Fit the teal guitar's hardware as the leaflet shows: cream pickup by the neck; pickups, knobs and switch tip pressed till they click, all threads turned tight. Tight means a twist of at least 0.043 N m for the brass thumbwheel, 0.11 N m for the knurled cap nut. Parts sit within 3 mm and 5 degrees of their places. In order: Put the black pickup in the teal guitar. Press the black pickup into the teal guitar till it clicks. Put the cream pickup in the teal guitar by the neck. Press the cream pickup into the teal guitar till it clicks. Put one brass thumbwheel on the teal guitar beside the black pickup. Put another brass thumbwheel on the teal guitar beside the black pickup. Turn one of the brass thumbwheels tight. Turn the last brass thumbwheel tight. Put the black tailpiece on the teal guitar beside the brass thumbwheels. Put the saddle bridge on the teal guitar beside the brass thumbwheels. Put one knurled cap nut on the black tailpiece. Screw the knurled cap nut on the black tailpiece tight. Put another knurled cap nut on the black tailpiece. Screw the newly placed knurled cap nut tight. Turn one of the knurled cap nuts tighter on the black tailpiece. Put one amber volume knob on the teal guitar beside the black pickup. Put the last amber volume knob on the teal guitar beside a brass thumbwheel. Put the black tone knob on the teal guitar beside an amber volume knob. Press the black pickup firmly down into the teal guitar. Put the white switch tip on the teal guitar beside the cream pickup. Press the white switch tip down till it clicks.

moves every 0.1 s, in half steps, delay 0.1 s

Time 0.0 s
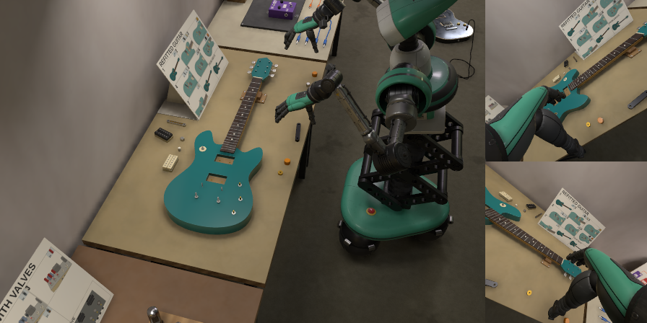C547 R551777653501600499404501528096t515488623i521606624m504606625r487607622l472604602e612750721 L539786560501600500596499472096t515512623i521394624m504394625r487393622l472396602e614794519

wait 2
R502502496496500500500
R505504490488500497500e501502506
R508508483480500494500e505502512
R510510475470500493500e507502517
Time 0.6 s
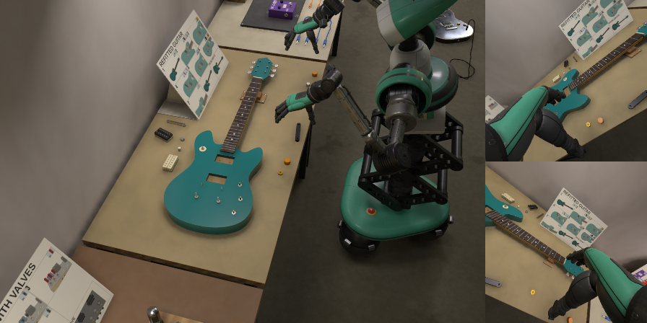C547 R552777652502600494404504528096t515488623i521606624m504606625r487607622l472604602e612751721 L538786560501600500596499472096t515512623i521394624m504394625r487393622l472396602e614794519

R515510467463500491500e508504523 L502498500
R522508460455502488500e510506527
R526502454445506483500e513506531
R533496449436510476500e513512535
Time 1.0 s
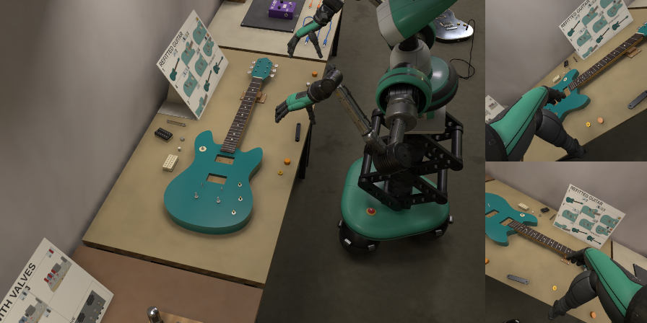C547 R556779642510592463406520526096t515488623i521606624m504606625r487607622l472604602e614751727 L539786560501600500596499472096t515512623i521394624m504394625r487393622l472396602e614793519

R535484447428512471500e517514540
R539472447423516465500e518516542
R540456451417522458500e522518546
R538436459410526452500e526518548
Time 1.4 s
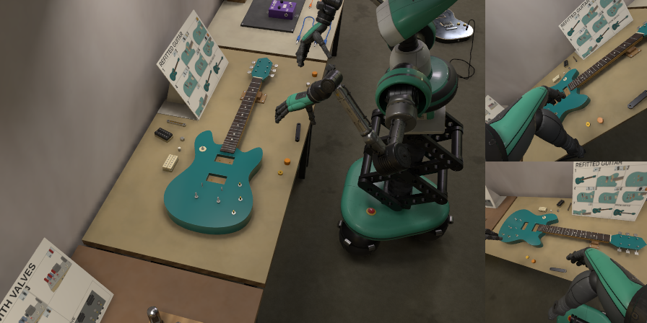C547 R563775631520564426414548519096t515488623i521606624m504606625r487607622l472604602e616753732 L539786560501600500596499472096t515512623i521394624m504394625r487393622l472396602e614794519

R531420471405530443500e530520551
R517406487399534435500e532524551
R501398510398538425500e536522549
R483396537395542418500e540524550
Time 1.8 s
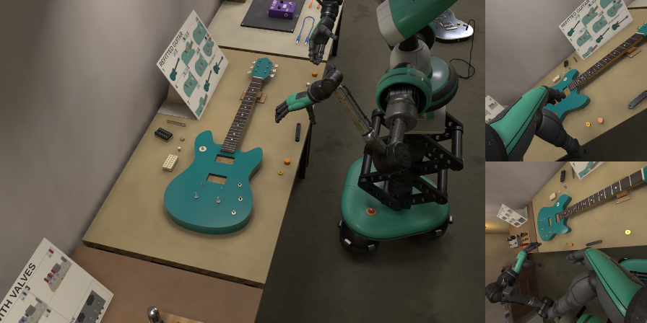C547 R568753625509488401449584485096t515488623i521606624m504606625r487607622l472604602e624758744 L539786560501600500596499472096t515512623i521394624m504394625r487393622l472396602e614794519

R464400563393544412500e542528550
R448416590392544408500e542532548
R435440617390544406500
R427470640388548404500
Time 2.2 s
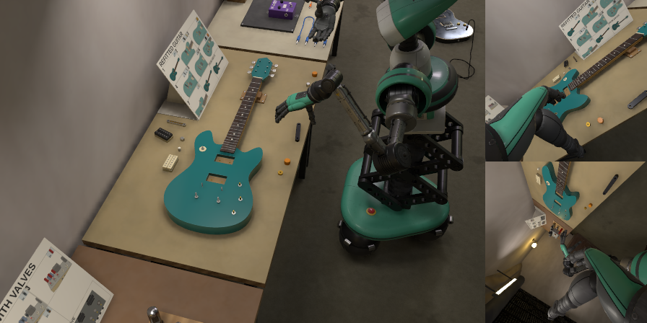C547 R558735640463438431485578439096t515488623i521606624m504606625r487607622l472604602e630761751 L539786560501600500596499472096t515512623i521394624m504394625r487393622l472396602e614794519

R426506656388548402500
R435542667390550404500
R449580668392554408500
R469610664396558410500
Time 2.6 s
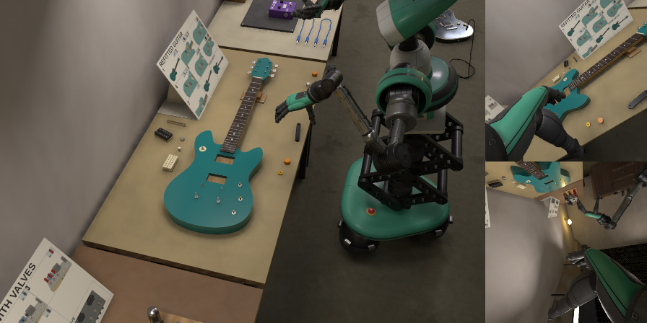C547 R541741678407463507488511401096t515488623i521606624m504606625r487607622l472604602e643768761 L539786560501600500596499472096t515512623i521394624m504394625r487393622l472396602e614794519

R494634656399560413500
R519648642405562417500
R545650627410564424500e549526518
R562638610414566430500e547518514
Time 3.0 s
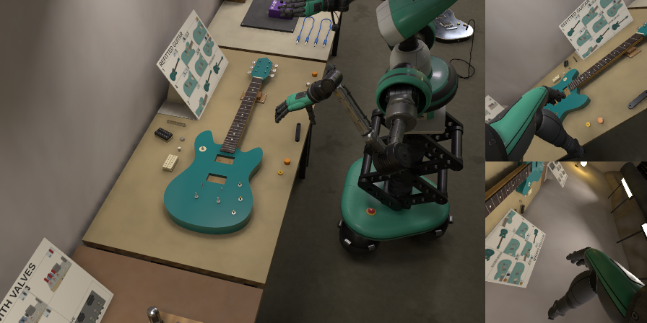C547 R542768705414527544449472419096t515488623i521606624m504606625r487607622l472604602e651774764 L539786560501600500596499472096t515512623i521394624m504394625r487393622l472396602e614794519

R572614591417566436500
R574590571421564445500
R571564555428562453500
R565542542437556460500
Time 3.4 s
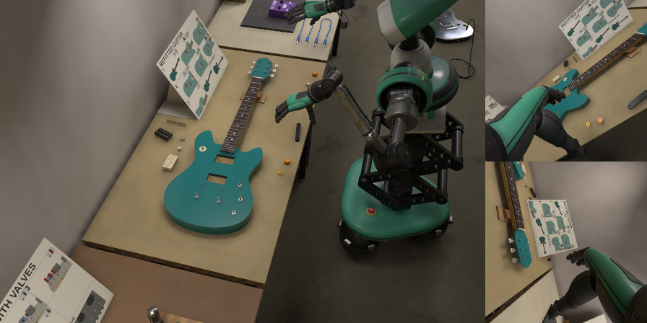C547 R558792722457581541410468469096t515488623i521606624m504606625r487607622l472604602e660777767 L539786560501600500596499472096t515512623i521394624m504394625r487393622l472396602e615793519

R559528531445550467500
R552516523452546472500
R547510514460540476500
R539506510470532479500
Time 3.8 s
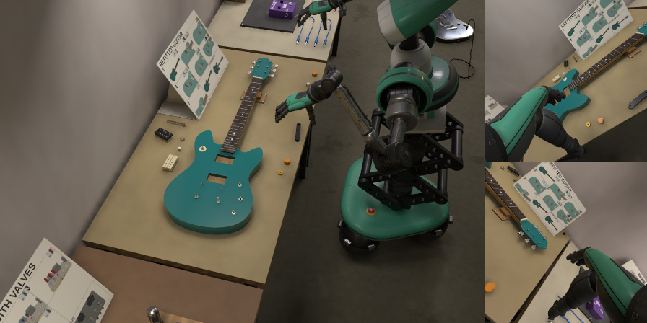C547 R572799727490599513402488514096t515488623i521606624m504606625r487607622l472604602e666779767 L539786560501600500596499472096t515512623i521394624m504394625r487393622l472396602e615793519

R532504507477524484500
R524500504483518488500e502506500
R516500501489510493500
R506500501494504495500
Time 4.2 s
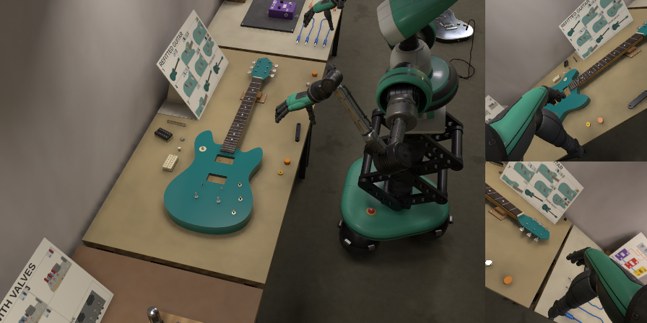C547 R578800727499600501404498528096t515488623i521606624m504606625r487607622l472604602e667779768 L539786560501600500596499472096t515512623i521394624m504394625r487393622l472396602e615793519

hold
hold
hold
L520500500
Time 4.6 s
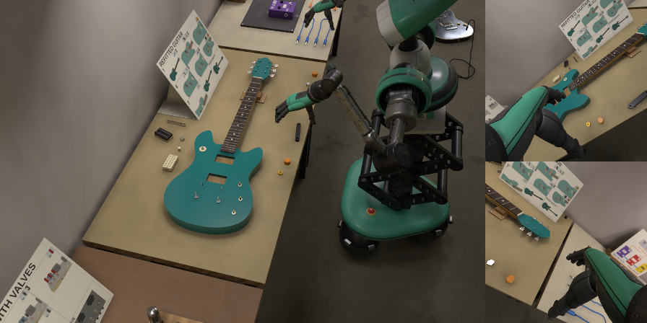C547 R578800727500600500404500528096t515488623i521606624m504606625r487607622l472604602e667780768 L539786560501600500596499472096t515512623i521394624m504394625r487393622l472396602e614794519

L544500500
L574500501
L592500500
L584500502
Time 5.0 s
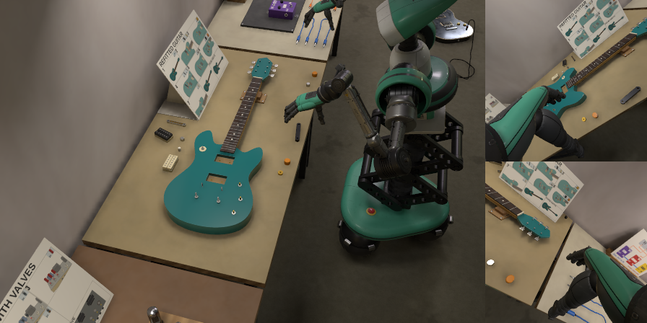C547 R578800727500600500404500528096t515488623i521606624m504606625r487607622l472604602e667780768 L551786560500600500596500472096t515512623i521394624m504394625r487393622l472396602e617802520

L564500502
L542500502e510512501
L530500501e510506499
L516500499e508500499
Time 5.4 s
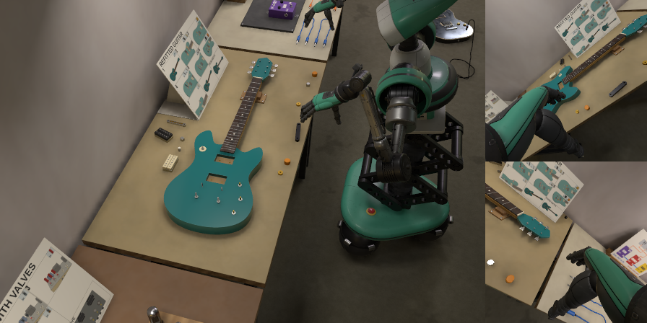C547 R578800727500600500404500528096t515488623i521606624m504606625r487607622l472604602e667779768 L561786560500600500596500472096t515512623i521394624m504394625r487393622l472396602e619806520

hold
hold
hold
hold
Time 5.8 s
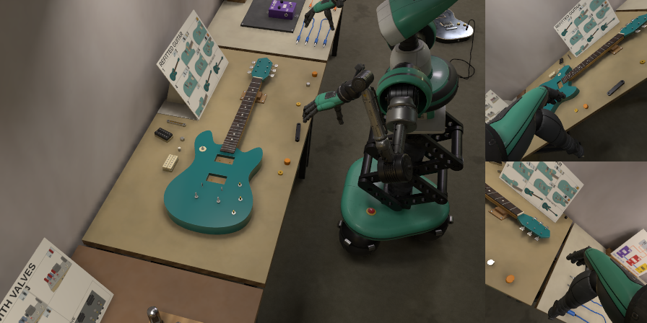C547 R578800727500600500404500528096t515488623i521606624m504606625r487607622l472604602e667779768 L562786560501600500596500472096t515512623i521394624m504394625r487393622l472396602e619806520

hold
Ri501500500r500492501l500498501
Ri502500500m501500500r500462496l502480507
Ri502500500m502500500r502438471l505449498
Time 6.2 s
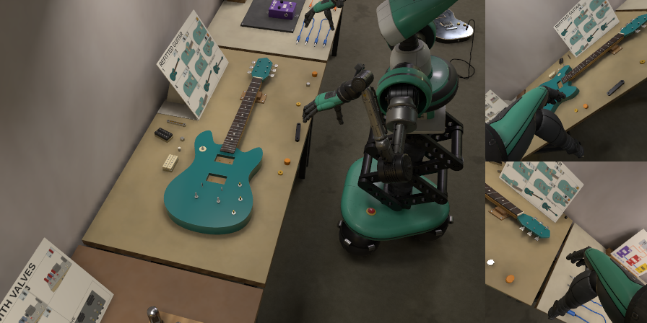C547 R578800727500600500404500528096t515488623i522605624m504606625r487592623l472598605e667779768 L562786560501600500596499472096t515512623i521394624m504394625r487393622l472396602e619806520

Rm502500500r502448450l507439471
Rr503476452l505461452
Rl502487463
Rl500501484
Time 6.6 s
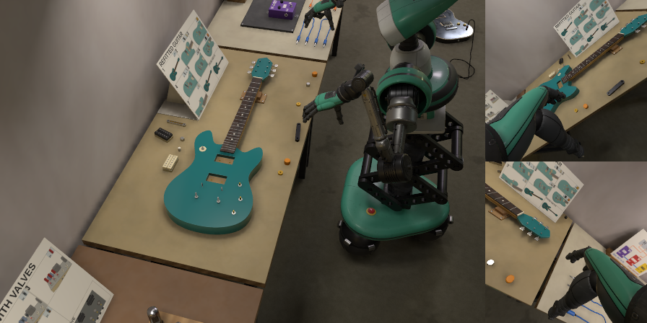C547 R578800727500600500404500528096t515488623i523606624m506606625r490540571l479538569e667779768 L562786560501600500596499472096t515512623i521394624m504394625r487393622l472396602e619806520

Rr500500498
Rl501500498 B501501502
Rl500500499 B504504507
Rl500500499 B509509514
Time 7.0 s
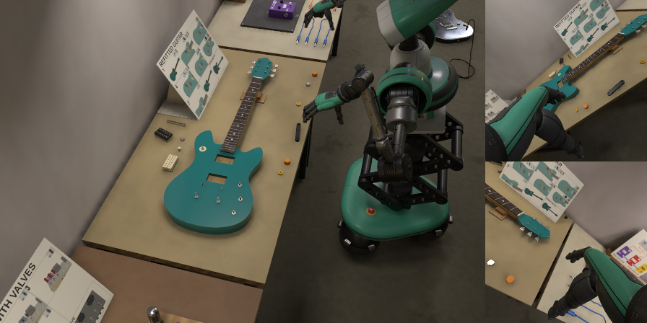C547 R578800727500600500404500528096t515488623i523606624m506606625r490540566l479539560e667779768 L562786560501600500596500472096t515512623i521394624m504394625r487393622l472396602e619806520

B515514521
B520518529
B525523537
B529528544
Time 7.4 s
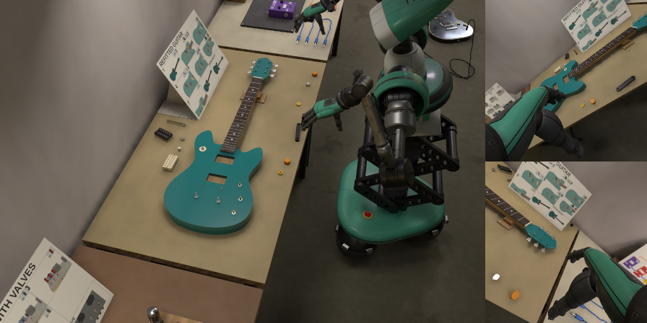C547 R564800717500600500402500522096t515488623i523606624m506606625r490540566l478539560e653779764 L560786549501600500598500479096t515512623i521394624m504394625r487393622l472396602e619806514

B532532549
B535535554
B538538559
B541540563
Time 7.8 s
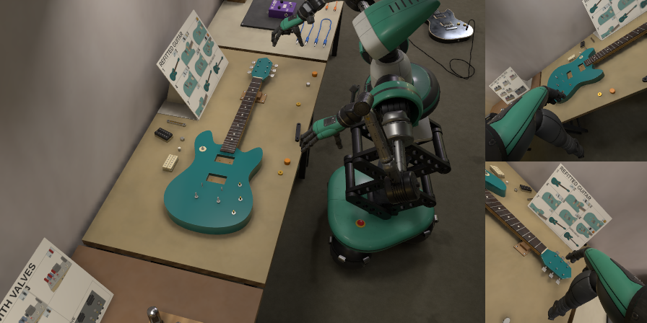C547 R534800687500600500400500506096t515488623i523606624m506606625r490540566l478539560e611779747 L557786521500600500600500495096t515512623i521394624m504394625r487393622l472396602e622806495

B542542565
B543544567
B544545568
B544544568
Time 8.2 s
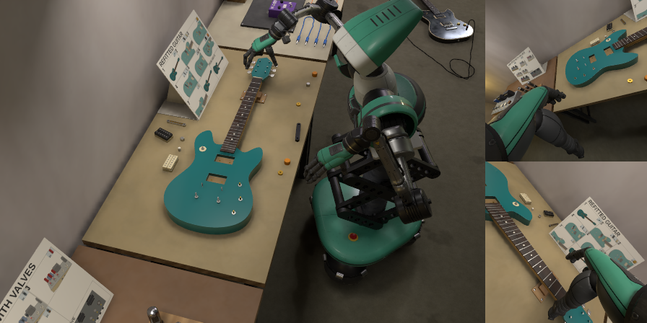C547 R506800648500600500401500487096t515488623i523606624m506606625r490540566l478539560e571779721 L559786489500600500599499513096t515512623i521394624m504394625r487393622l472396602e628806475

B543543567
B542542565
B540540562
B538537558
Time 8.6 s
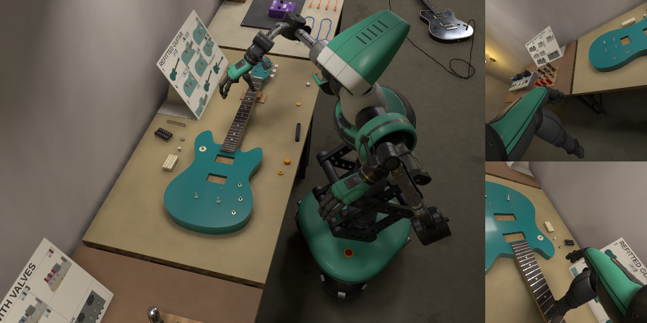C547 R485800605500600500405500469096t515488623i523606624m506606625r490540566l478539560e536779689 L567786458500600501595499531096t515512623i521394624m504394625r487393622l472396602e637806458

B535534553
B532531548
B527527542
B523522535
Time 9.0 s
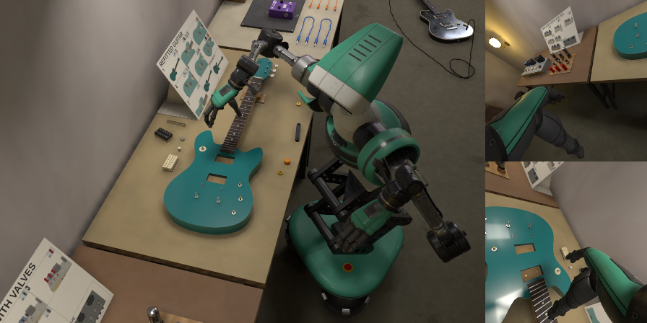C547 R475800571500600500410500456096t515488623i523606624m506606625r490540566l478539560e515779661 L576786436500600501590499544096t515512623i521394624m504394625r487393622l472396602e646806445

B518517528
B514512520
B508508512
hold
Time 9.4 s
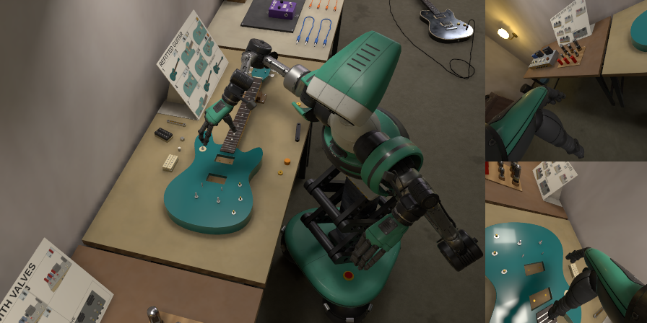C547 R473800555500600500413500451096t515488623i523606624m506606625r490540566l478539560e506779647 L582786427500600501587499549096t515512623i521394624m504394625r487393622l472396602e650806440

hold
hold
hold
hold
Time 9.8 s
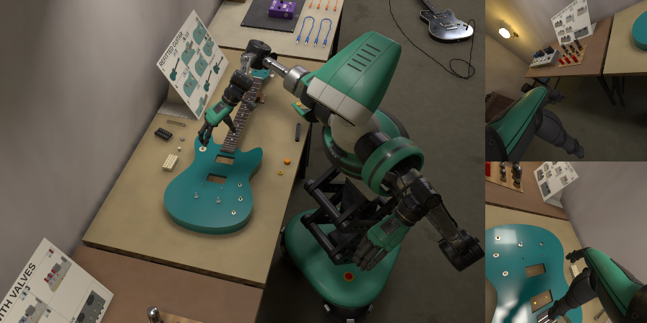C547 R473800555500600500413500451096t515488623i523606624m506606625r490540566l478539560e506779647 L582786427500600500587500549096t515512623i521394624m504394625r487393622l472396602e651806440

hold
hold
hold
R483504515500508500500t500504501i500493501m500496500
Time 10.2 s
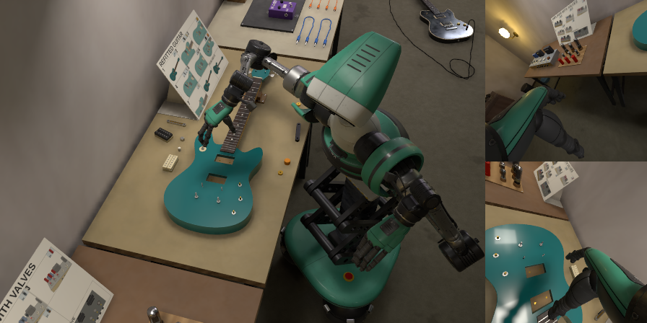C547 R473800555500600500413500451096t515488623i523606624m506606625r490540566l478539560e506779647 L582786427500600501587499549096t515512623i521394624m504394625r487393622l472396602e651806440

R463510531500520500500t500505501i500492501m500495500
R439516551500532500500t500504501m500495500
R422520565500540500500t500505500m500495500
R409524576500546500500t500504501i500499500m500499500
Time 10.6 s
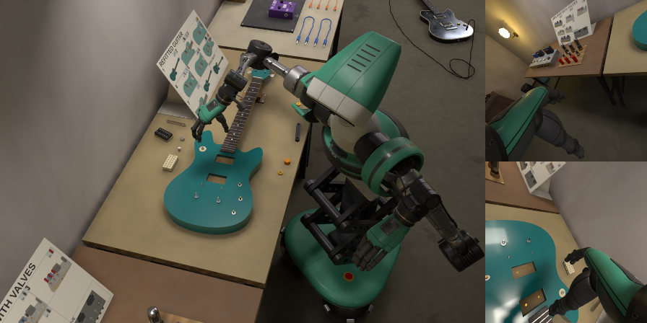C547 R462803564500600500405500468091t515494624i523598625m506600625r490540566l478539560e508781649 L582786427500600501587500549096t515512623i521394624m504394625r487393622l472396602e651806440

R405524580502550502500t500510502i500495501m500496501r500500498l501500498
R402526582502552502500t500501500i501500500m500498500r500500499l501500500
R402524582502552502500
R402524582500552502500r500500501l500500501
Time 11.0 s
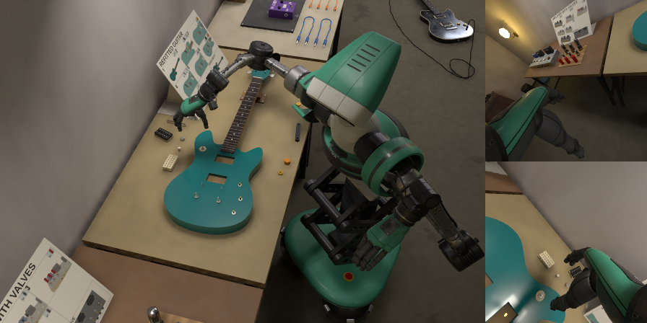C547 R445807578501600500400501499083t515499625i524596626m506597626r490540565l479539559e509783650 L582786427500600501587500549096t515512623i521394624m504394625r487393622l472396602e651806440

R403524580500550502500i500501500e485498487
R403526580502550502500e480494478
R403526580502550502500
R407538576502550502500
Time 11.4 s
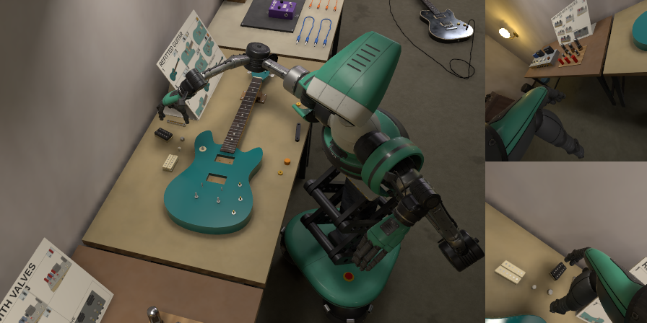C547 R426812594501600500406501533086t515497624i524597625m506597625r490540566l479539560e506783648 L582786427500600501587500549096t515512623i521394624m504394625r487393622l472396602e651806440

R415550571502546502500
R439566549502532502500
R465574527502518502500
R487564509
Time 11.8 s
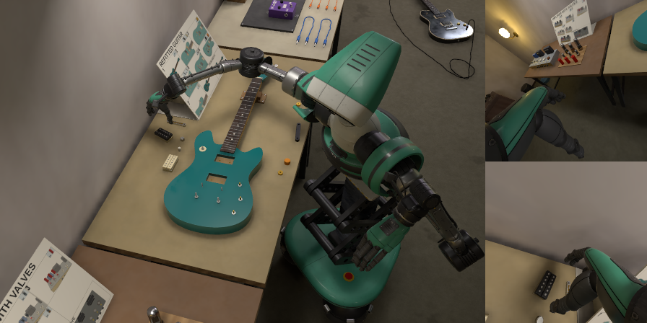C547 R411823606501600500418501557086t515496624i524597626m506597625r490540566l479539560e501784641 L582786427500600501587499549096t515512623i521394624m504394625r487393622l472396602e651806440

R496544504
R500524500
R500512498
hold
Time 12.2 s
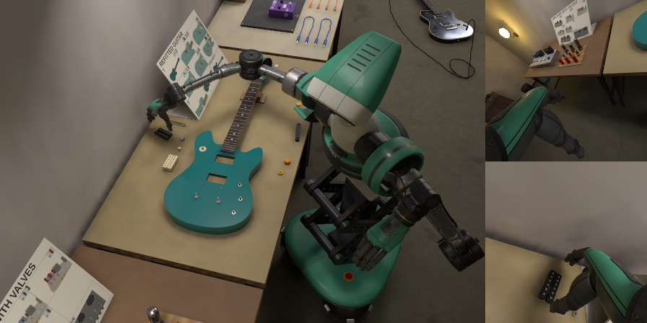C547 R410832607500600500419500558086t515496624i524597626m506597625r490540566l479539560e501787641 L582786427500600501587500549096t515512623i521394624m504394625r487393622l472396602e651806440

R500500500
hold
hold
R502506498
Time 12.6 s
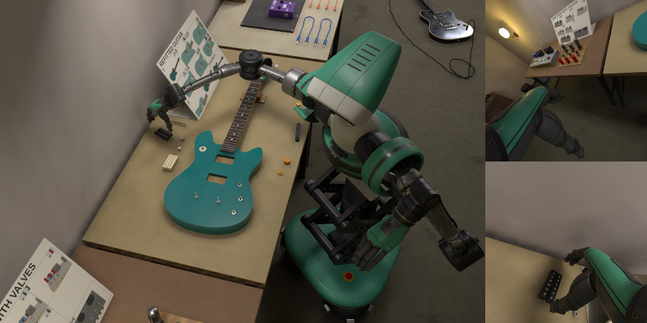C547 R410832607500600500419500558086t515496624i524597626m506597625r490540566l479539560e501787641 L582786427500600501587499549096t515512623i521394624m504394625r487393622l472396602e651806440

R502516496
R503526494
R503534494e500500500
R503538494500498500500
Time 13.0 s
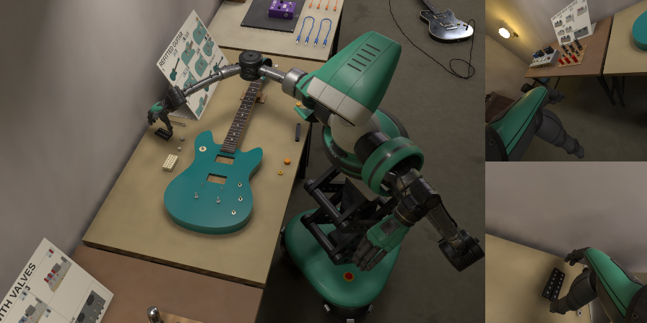C547 R410836606500600500419500558086t515496624i524597626m506597625r490540566l479539560e501788641 L582786427500600501587499549096t515512623i521394624m504394625r487393622l472396602e651806440

R500540496
R500538498
R500532500
R502522502
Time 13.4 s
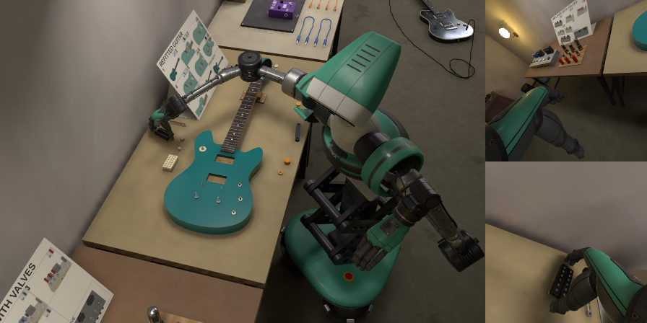C547 R410844606500600500418500558086t515496624i524597626m506597625r490540566l479539560e500789641 L582786427500600501587500549096t515512623i521394624m504394625r487393622l472396602e651806440

R500514500
R500508500
R500504500
hold
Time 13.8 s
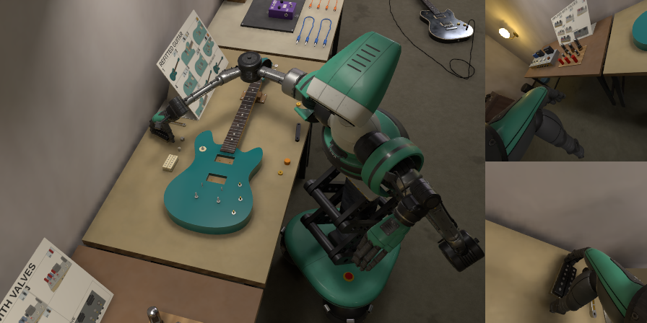C547 R410846606500600500418500558086t515496624i524597626m506597625r490540566l479539560e500789640 L582786427500600501587500549096t515512623i521394624m504394625r487393622l472396602e651806440

hold
R500494502
R502486504
R500486502
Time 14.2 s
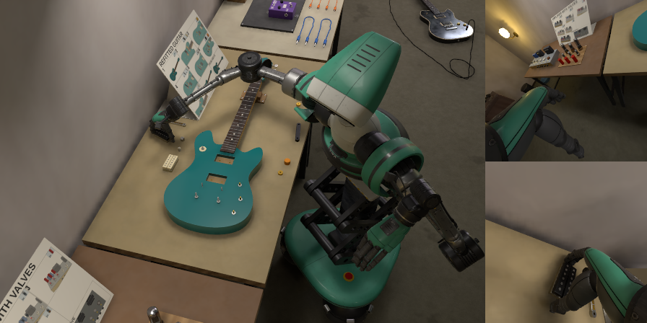C547 R410845606500600500418500558086t515496624i524597626m506597625r490540566l479539560e500789641 L582786427500600501587499549096t515512623i521394624m504394625r487393622l472396602e651806440

Rt500503500i500498500m500497500
R500496500t500505500i500495500m500495500
Rm500495500
Rt500504500i500496500m500495500
